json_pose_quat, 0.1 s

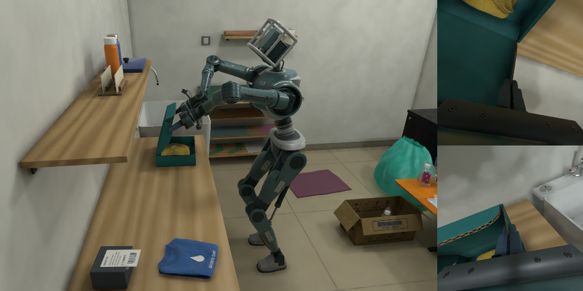R 604 -126 215, 87 -16 -47, -21 -98 -5, 2. L 611 104 211, 88 9 -47, -13 99 -5, 2. Base. Camera 590 1747 866, -13 -90 -42, -99 14 0
{"right": {"position": [0.604, -0.126, 0.215], "rotation": [0.033, 0.851, -0.103, 0.513], "gripper": 0.002}, "left": {"position": [0.611, 0.104, 0.211], "rotation": [0.513, -0.067, 0.856, 0.013], "gripper": 0.002}, "base": [0.000, 0.000, 0.000]}

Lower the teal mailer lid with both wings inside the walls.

{"right": {"position": [0.594, -0.125, 0.208], "rotation": [0.032, 0.830, -0.102, 0.547], "gripper": 0.000}, "left": {"position": [0.599, 0.103, 0.205], "rotation": [0.542, -0.067, 0.837, 0.010], "gripper": 0.000}}
